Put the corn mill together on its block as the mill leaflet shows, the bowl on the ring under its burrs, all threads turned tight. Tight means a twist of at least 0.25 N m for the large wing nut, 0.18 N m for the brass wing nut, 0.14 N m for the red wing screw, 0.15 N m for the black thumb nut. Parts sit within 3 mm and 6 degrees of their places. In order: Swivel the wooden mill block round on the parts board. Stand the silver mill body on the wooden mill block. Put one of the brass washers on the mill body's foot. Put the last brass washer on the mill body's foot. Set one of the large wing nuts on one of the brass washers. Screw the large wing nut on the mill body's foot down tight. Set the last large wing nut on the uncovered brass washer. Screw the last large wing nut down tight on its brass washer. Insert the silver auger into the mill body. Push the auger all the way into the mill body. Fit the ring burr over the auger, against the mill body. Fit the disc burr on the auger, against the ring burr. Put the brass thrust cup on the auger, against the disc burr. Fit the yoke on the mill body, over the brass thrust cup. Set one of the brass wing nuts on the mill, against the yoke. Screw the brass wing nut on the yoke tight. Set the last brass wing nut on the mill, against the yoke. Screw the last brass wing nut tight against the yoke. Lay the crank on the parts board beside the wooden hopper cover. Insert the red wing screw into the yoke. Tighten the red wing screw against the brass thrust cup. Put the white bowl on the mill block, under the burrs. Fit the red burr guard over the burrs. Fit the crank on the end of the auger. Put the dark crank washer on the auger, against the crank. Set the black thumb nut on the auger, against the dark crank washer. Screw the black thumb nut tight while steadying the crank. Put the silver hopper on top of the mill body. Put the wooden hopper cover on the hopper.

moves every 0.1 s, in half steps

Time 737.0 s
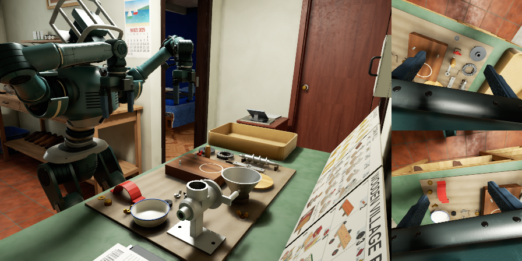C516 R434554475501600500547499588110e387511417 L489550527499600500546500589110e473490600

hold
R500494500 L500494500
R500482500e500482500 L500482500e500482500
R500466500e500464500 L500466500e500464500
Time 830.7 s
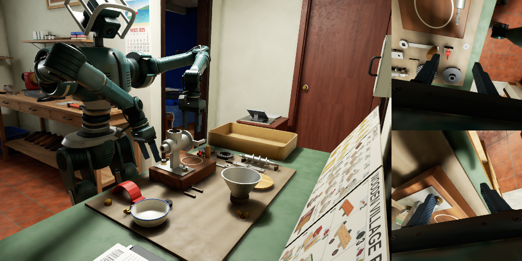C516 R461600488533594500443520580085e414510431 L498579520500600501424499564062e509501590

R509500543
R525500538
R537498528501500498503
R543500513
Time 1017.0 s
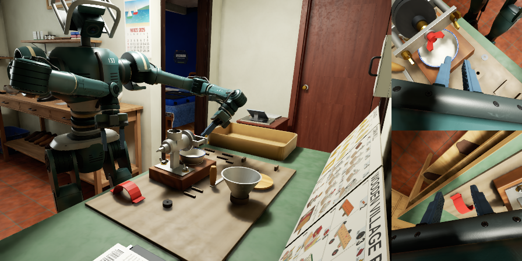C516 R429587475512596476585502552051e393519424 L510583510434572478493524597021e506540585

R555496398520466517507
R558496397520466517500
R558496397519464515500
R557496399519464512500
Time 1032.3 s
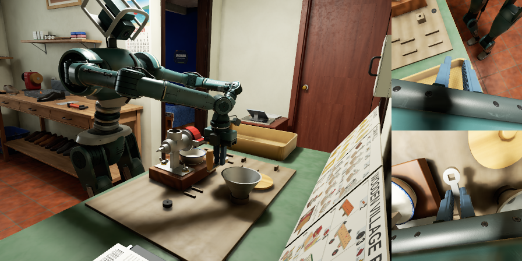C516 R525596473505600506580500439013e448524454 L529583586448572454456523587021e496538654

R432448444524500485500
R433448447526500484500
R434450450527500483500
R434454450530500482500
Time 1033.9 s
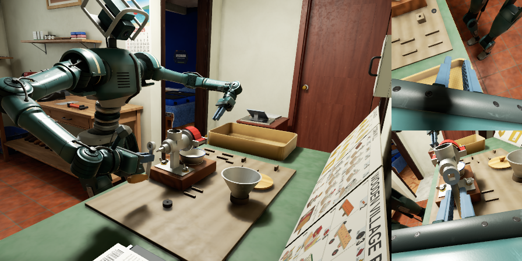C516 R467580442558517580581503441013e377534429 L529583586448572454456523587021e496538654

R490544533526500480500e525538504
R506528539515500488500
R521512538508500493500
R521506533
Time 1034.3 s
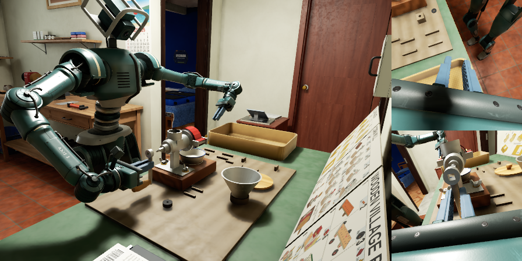C516 R466586448559500581581503441013e381540430 L529583586448572454456523587021e496538654

R514500521
hold
R500498500500500500500
hold
R502500501
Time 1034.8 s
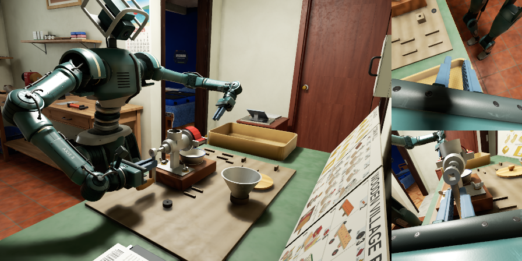C516 R469587452559499581581503441013e381541430 L529583586448572454456523587021e496538654

R507500508500502500500
R512500515
R515498519500504500500
R515500519
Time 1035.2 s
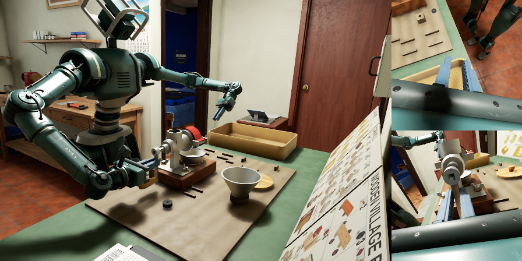C516 R471587454560499580580503440013e382541430 L529583586448572454456523587021e496538654

R512500515498502499500
R509500514
R505500507
hold
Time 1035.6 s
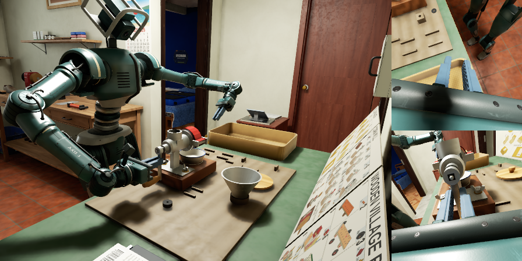C516 R473587457561499579579502439013e382542430 L529583586448572454456523587021e496538654

hold
R503500504
R507500508
R510498512
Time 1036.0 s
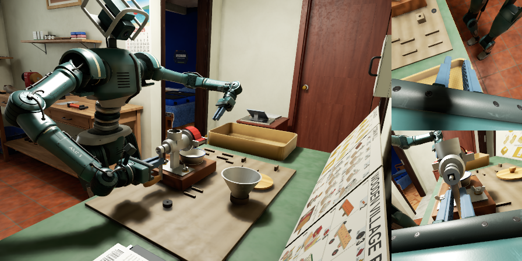C516 R474587458561499579579502439013e382542430 L529583586448572454456523587021e496538654

R508498511
R503500506
hold
hold
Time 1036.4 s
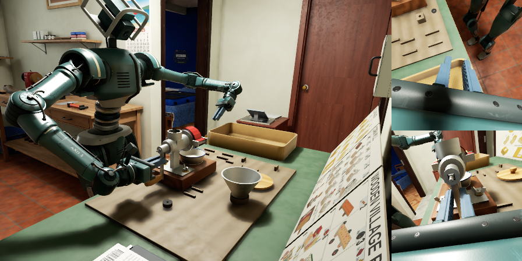C516 R474587459561499579579502439013e383542430 L529583586448572454456523587021e496538654

R501500503500500500515
hold
hold
hold
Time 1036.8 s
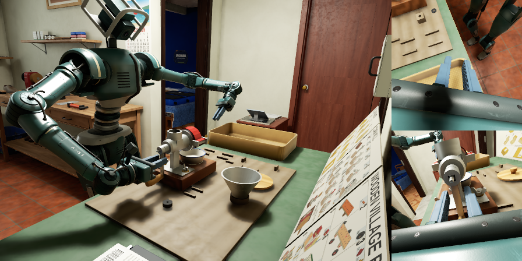C516 R475586460561498579579502439028e383542430 L529583586448572454456523587021e496538654

R497500496
R489500483
R478500468
R472502463
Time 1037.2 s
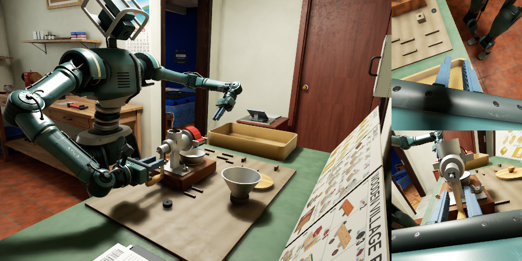C516 R472587455561499579579502439028e382542430 L529583586448572454456523587021e496538654

R473500466
R483500477
hold
hold
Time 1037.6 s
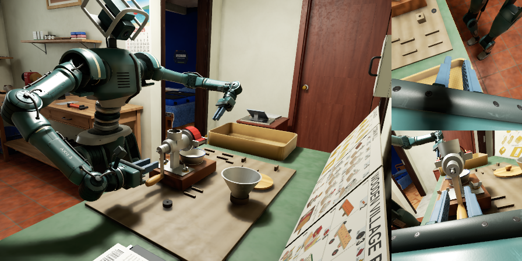C516 R469587451561499579579502439028e380541430 L529583586448572454456523587021e496538654

hold
R481498481
R462498469495500502500
R458496503481500501500
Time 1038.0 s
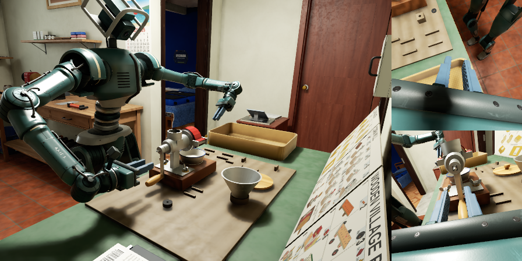C516 R464587448561501579579501439028e378540430 L529583586448572454456523587021e496538654

R463492557470498502500
R471488595461496505500
R476488607456494506503
R485492612453492507500
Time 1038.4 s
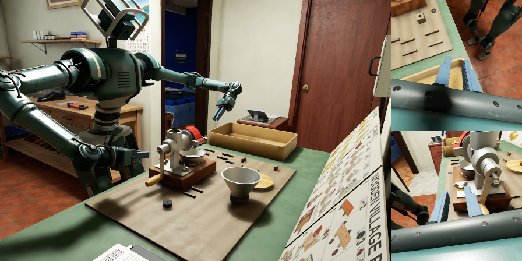C516 R458584467558526577581487443031e366528431 L529583586448572454456523587021e496538654

R492498611451492508504
R500498595456490506500
R505498577461490505500
R508500567466490505500
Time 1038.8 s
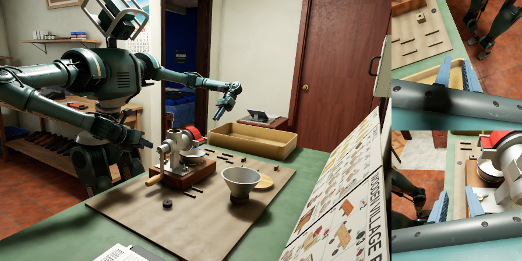C516 R458584485552549570585476453033e363524431 L529583586448572454456523587021e496538654

R510502564468490506500
R512504563467488507500
R516504560467488507500e566530487
R522506561464488508503e594534488
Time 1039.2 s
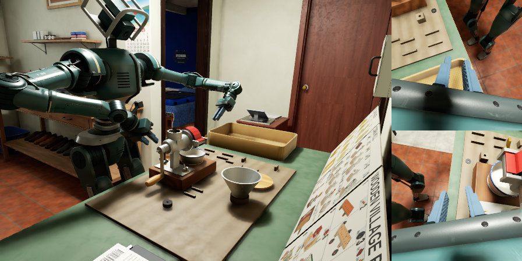C516 R460585498544566561590470467033e372530429 L529583586448572454456523587021e496538654

R532512573455482513500
R545516578449478516500
R559516576448476518500
R567518571450474519500e714514569
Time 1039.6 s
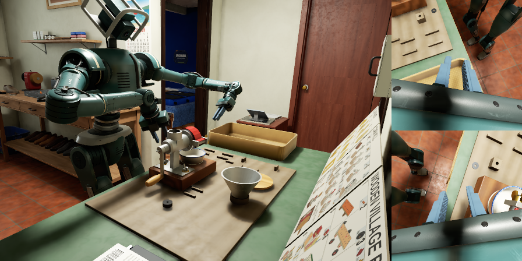C516 R470588516526589537597474495036e408539431 L529583586448572454456523587021e496538654

R573524563450472521500
R580526553454472523500
R586530543458472523500
R579534535465476520500
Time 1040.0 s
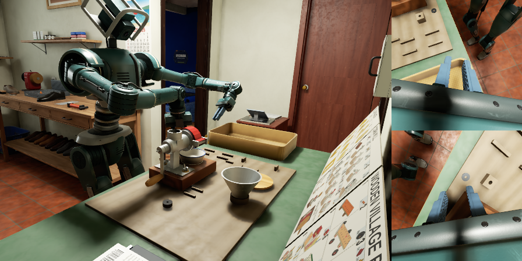C516 R485593525507599513598491517036e445537452 L529583586448572454456523587021e496538654

R552546521477484513500
R527548509490492506500
R508532502
hold
